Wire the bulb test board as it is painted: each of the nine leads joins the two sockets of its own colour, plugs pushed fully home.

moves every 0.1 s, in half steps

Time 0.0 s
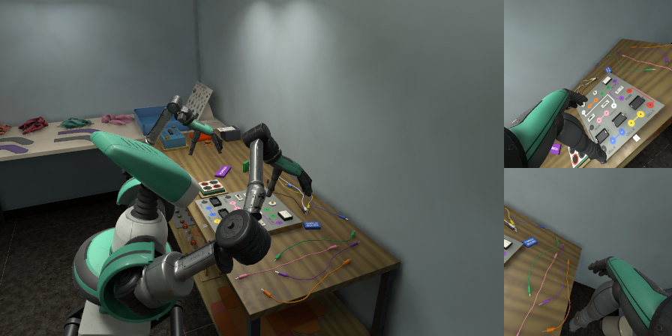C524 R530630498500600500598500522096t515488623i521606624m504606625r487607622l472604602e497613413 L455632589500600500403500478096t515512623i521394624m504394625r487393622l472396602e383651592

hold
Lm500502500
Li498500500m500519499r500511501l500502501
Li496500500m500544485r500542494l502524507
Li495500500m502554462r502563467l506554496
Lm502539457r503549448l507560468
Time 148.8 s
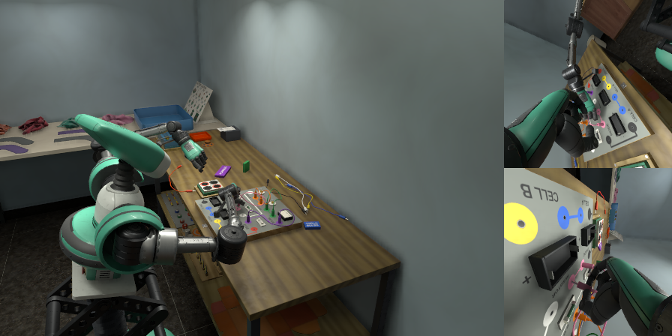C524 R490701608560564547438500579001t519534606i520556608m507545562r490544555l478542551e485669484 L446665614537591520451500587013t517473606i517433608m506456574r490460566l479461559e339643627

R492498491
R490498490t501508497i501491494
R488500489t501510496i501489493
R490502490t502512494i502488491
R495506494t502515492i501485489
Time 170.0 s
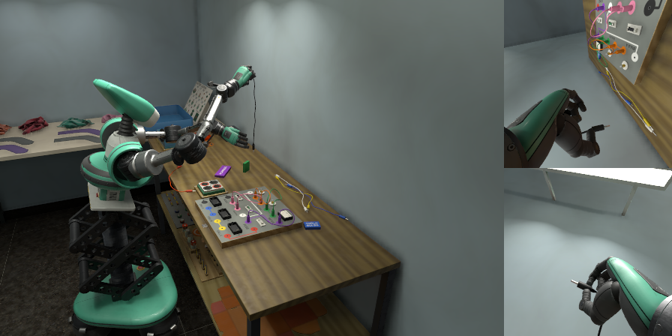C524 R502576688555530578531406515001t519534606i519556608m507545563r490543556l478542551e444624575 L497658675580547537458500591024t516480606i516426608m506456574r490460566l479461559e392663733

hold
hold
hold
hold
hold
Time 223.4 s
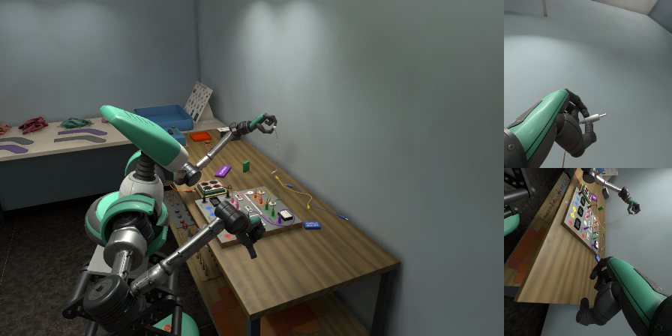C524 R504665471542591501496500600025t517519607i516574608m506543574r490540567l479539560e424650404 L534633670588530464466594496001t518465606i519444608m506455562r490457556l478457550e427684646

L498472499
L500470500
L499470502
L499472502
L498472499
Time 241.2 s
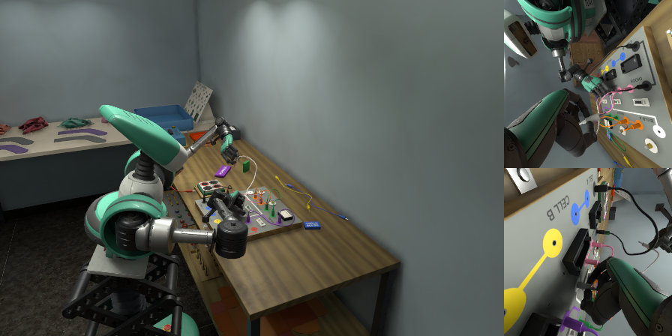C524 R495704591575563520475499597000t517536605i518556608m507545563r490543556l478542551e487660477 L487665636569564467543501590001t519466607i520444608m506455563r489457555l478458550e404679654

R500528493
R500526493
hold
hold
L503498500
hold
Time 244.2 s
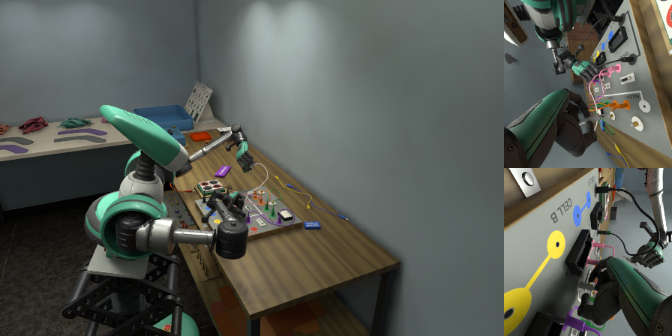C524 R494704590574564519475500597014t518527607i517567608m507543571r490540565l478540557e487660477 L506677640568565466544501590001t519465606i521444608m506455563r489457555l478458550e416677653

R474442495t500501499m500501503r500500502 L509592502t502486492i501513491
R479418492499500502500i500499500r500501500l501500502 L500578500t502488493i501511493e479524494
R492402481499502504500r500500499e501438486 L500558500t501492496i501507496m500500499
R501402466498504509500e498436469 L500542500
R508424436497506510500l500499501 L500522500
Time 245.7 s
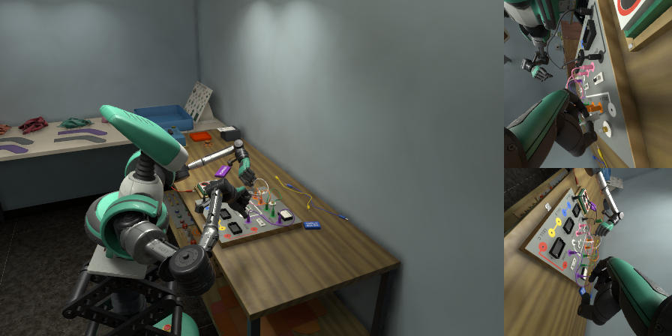C524 R498672532559581509486500599013t518528606i517567608m507544574r490540566l478539560e464645423 L507697640569564467544500590001t520465606i519444608m507455562r489457555l478458550e412683651

R516486389497506510500
R509488389497506510500
R505488386498506513500
R508488386498506513500
R513486387498506513500
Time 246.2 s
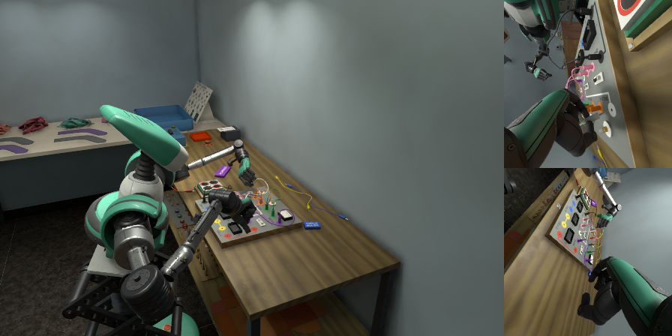C524 R500669507552586506490499600013t518528606i517567608m507544574r490540566l478539560e440648408 L507697640569564467544500590001t520465606i519444608m507455562r489457555l478458550e412683651

R517486388498506513500
R516488389498506513500 Lt500492496i502508495m500500501
R515488396497506510500
R513490407500504507500
R510492427499502504500
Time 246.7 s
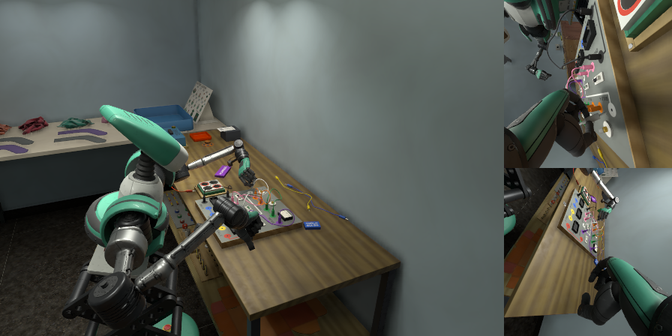C524 R503665477543590503495499600013t518528606i517567608m507544574r490540566l478539560e425649404 L507697640569564467544500590001t519465606i519444608m507455563r489457555l478458550e412683651

R508494449
R505496474
R502500491 L500500500
hold
hold
hold
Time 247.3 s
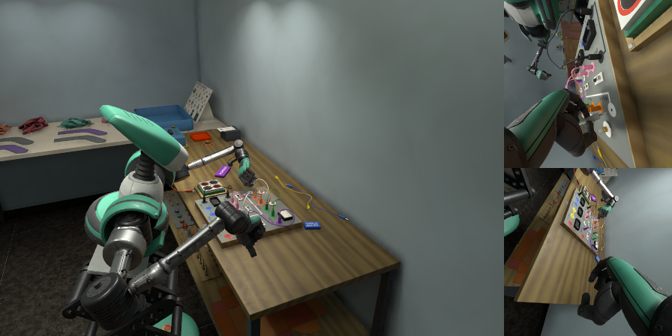C524 R504664471542591502495500600013t518528606i517567608m507544574r490540566l478539560e423649403 L507697640569564467544500590001t519465606i520444608m507455563r489457555l478458550e412683651

hold
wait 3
L500504497
L498510496
L498512496
L500510497
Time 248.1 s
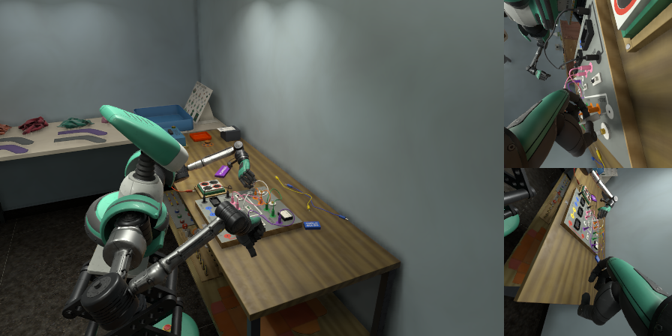C524 R504664471542591502495500600013t518528606i517567608m507544574r490540566l478539560e423649403 L507699639569564467544500590001t519465606i520444608m507455563r489457555l478458550e412684651

L501508498
L500510500
L499510502
L497508500
L497506500
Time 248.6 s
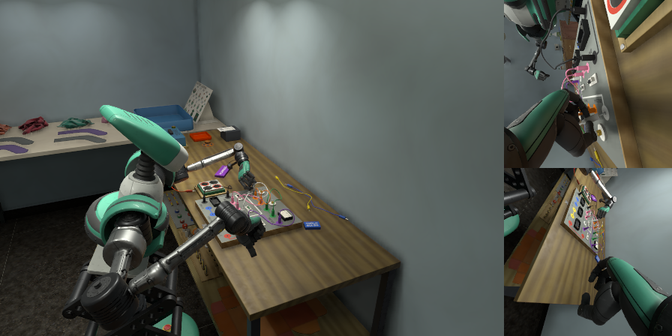C524 R504664471542591502495500600013t518528606i517567608m507544574r490540566l478539560e423649403 L507701639569564467544500590001t519465606i520444608m507455563r489457555l478458550e411685650

hold
hold
Lt500491495i501510493
Lt501488494i502513491
hold
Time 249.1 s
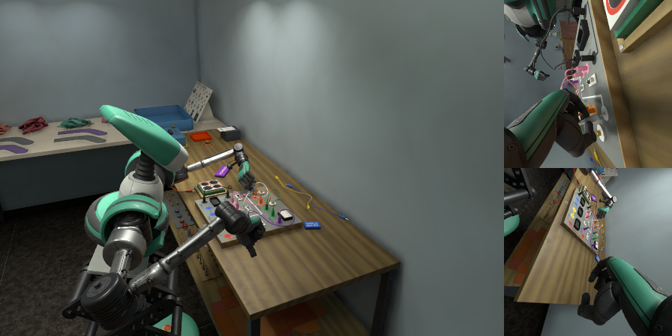C524 R504665471542591502495500600013t518528606i517567608m507544574r490540566l478539560e423649403 L507701639569565467544500590001t518465606i519444608m507455563r489457555l478458550e411685650

Lt501491496i502509494m500500499
Lt501489496i502511493
Lt501492497i502509494
Lt501491496i500511493
Lt501489495i499513491m500500501
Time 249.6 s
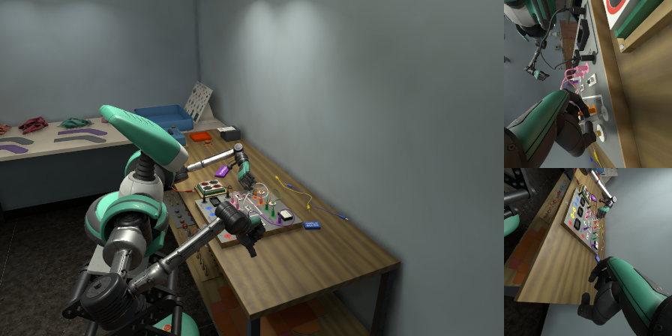C524 R504665470542591502495500600013t518528606i517567608m507544574r490540566l478539560e423649403 L507701639569565467543500590001t518465606i520444608m507455562r489457555l478458550e411685650

Lt502493496i501509494
Lt502493497
hold
hold
hold
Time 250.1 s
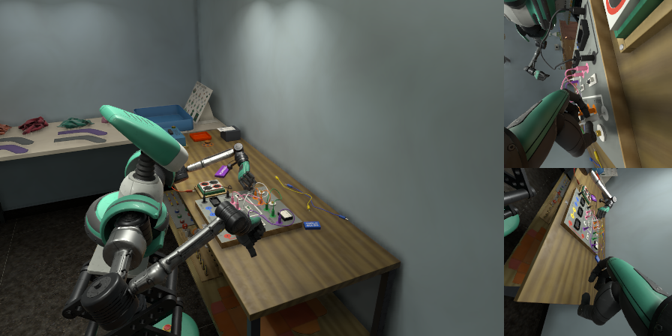C524 R504665471542591502495500600013t518528606i517567608m507544574r490540566l478539560e423649403 L507701639569564467544500590001t518465606i520444608m507455563r489457555l478458550e411685650

L496498502
L492498504
L490498507
L488498509
L487500508t502490495i501510493
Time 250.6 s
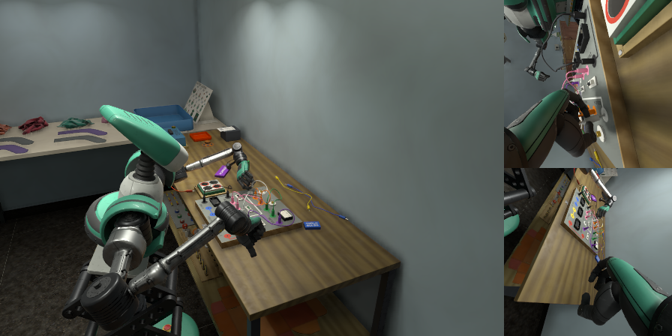C524 R504665470542591502495500600013t518528606i517567608m507544574r490540566l478539560e423649403 L505701641569564467543500590001t518466607i520444608m507455563r489457555l478458550e410684651

L488502506t502488494i501512492
L494506505t502486492i501514490
L496512505t502484491i501516489
L500516503t503482490i502517488
L502516504t503481488i503518487
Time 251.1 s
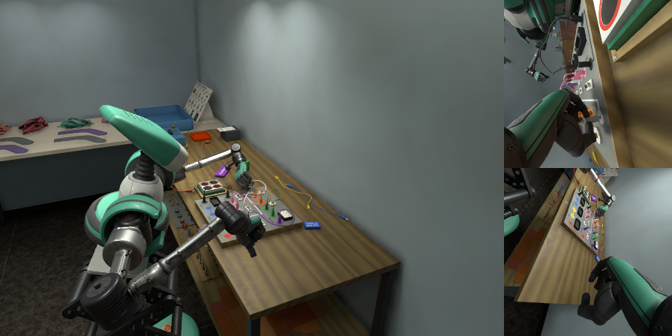C524 R504664470542591502495500600013t518528606i517567608m507544574r490540566l478539560e423649403 L504703642569564467543500590001t517465607i519444608m507455563r489457555l478458550e408685651

L502518504t504481489
L504522505500500500500i504517488
L504522505
L505522506
L505522506
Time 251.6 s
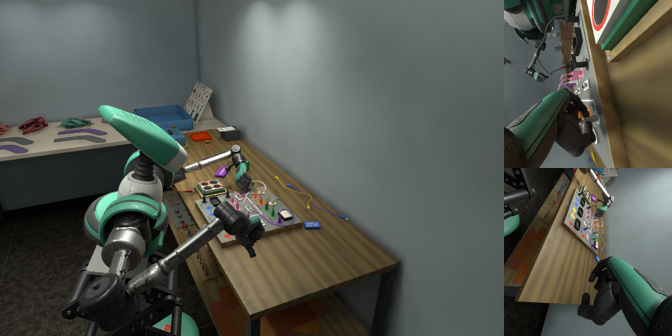C524 R504664470542591502495500600013t518528606i517567608m507544574r490540566l478539560e423649403 L503704642570564467544500590001t517465606i519443607m507455563r489457555l478458550e409686650

Lt503482489i504518489
L505520504
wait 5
L503512502t502491496i502510495
L502508501t500501500i500501500
L502506501i500499500
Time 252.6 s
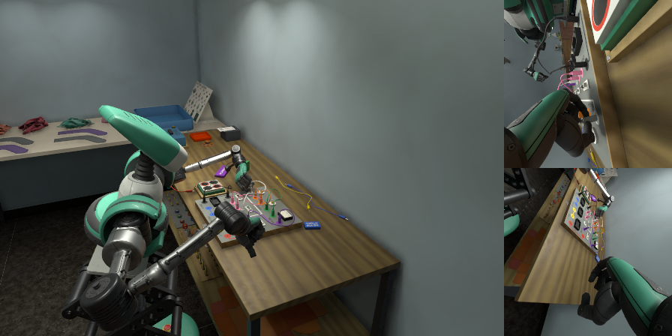C524 R504665470542591502495500600013t518528606i517567608m507544574r490540566l478539560e423649403 L503705642569564467543500590001t516464605i518443608m507455563r489457555l478458550e408686650

L503502500t501502500i500498500
L501496498t501503501i500498500
L498494499t500503500i500498500
L489482504t500506500i499492500m500501504r500502504l501502502
L478468509502500501500t501505501i499493500m500502507r500501503l501502505
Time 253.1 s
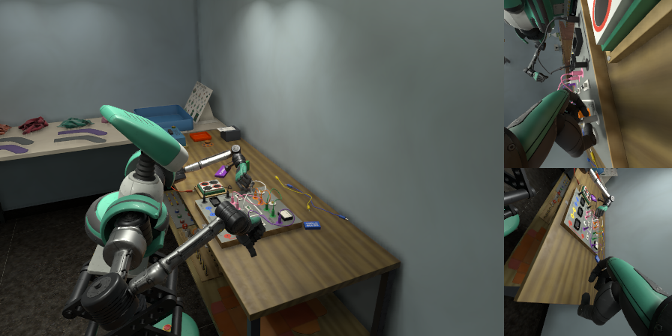C524 R504664471542591502495500600013t518528606i517567608m507544574r490540566l478539560e423649404 L503704642569564467543500590008t516469605i518438608m507455564r490458556l478458551e408685651

L472444511504500508500t501503501i499496500m500502508r500502506l501503505e486464519
L474422511508500519500m500500506l500501505
L481406508512500527500m500500504r500500502
L488402506515500534500r500500502l500500503e540434517
L491406506515500534500e546432512
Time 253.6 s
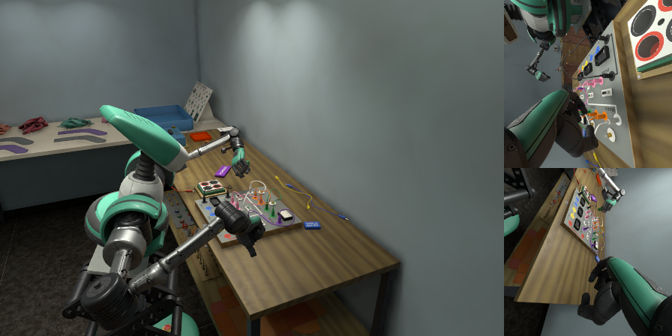C524 R504664471542591502495500600013t518528606i517567608m507544574r490540566l478539560e423649403 L497685645557578473544500590012t517472606i517433608m507457573r490459562l478461558e410673656

L491416506514498531500m500500501r500500502e546442505
L491434506510498520500r500500502l501500501e536458502
L493452502506500512500e523470500
Re503506500 L496474502r500500502e513484500
L500488500e507492500
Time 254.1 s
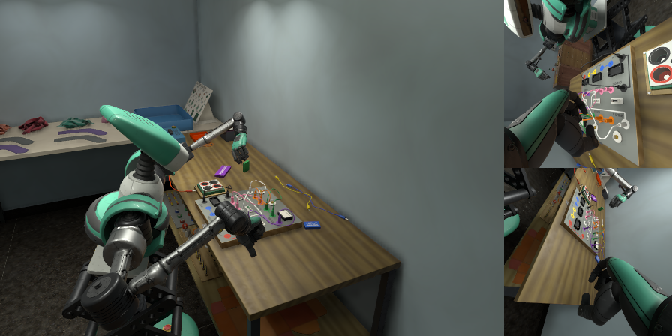C524 R504664471542591502495500600013t518528606i517567608m507544574r490540566l478539560e423649403 L495670646542588480544500590012t517472606i517433608m507457574r490460565l479461559e418662656

L500500500500500500500
hold
B500500499
B498503489
B496508472
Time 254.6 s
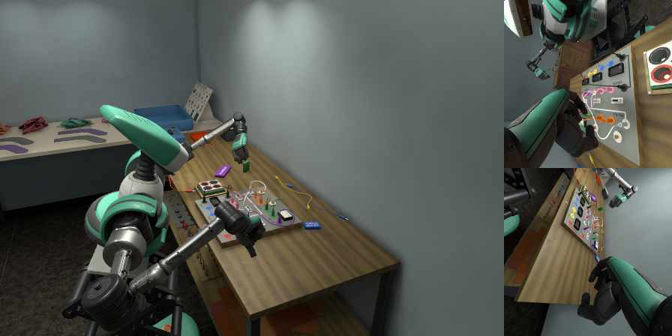C524 R504665470542591502496500600013t518528606i517567608m507544574r490540566l478539560e422650403 L496670645542588479544500590012t517472606i517433608m507457574r490459566l479461559e419662656

B493514454
B492517443
B491518440
B492516446
B494512460
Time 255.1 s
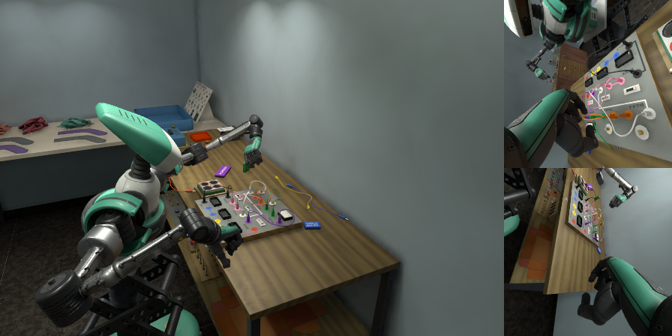C524 R486664457542591494515500599013t518528606i517567608m507544574r490540566l478539560e393650407 L511670631538588472560500580012t517472606i517433608m507457574r490459566l479461559e437662656

B498506479
hold
hold
hold
hold
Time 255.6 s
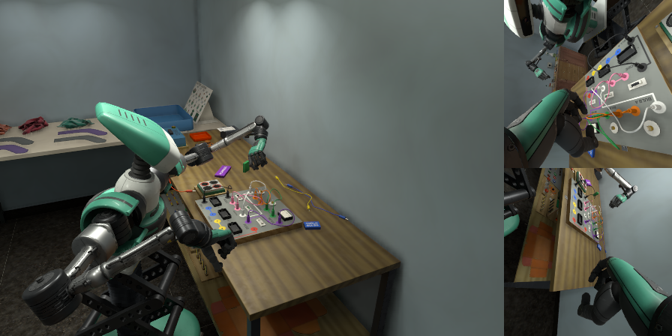C524 R483665454541591492519500598013t518528606i517567608m507544574r490540566l478539560e388650408 L514670627537588470563500578012t517472606i517433608m507457574r490459566l479461559e441662655

hold
hold
hold
L512506497502496501500e507496498
L526514495502490504500e512494494
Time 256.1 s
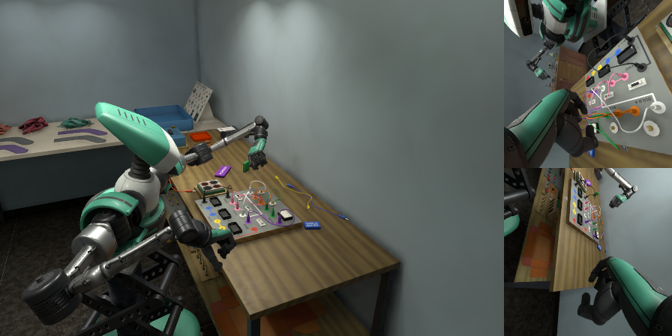C524 R483664455541591492518500598013t518528606i517567608m507544574r490540566l478539560e388650408 L514670627537588471562500578012t517472606i517433608m507457574r490459566l479461559e442662655

L533518492504482505500
L535518494506476509500
L533518492507468510500
L530516493508464513500
L529516494508464513500
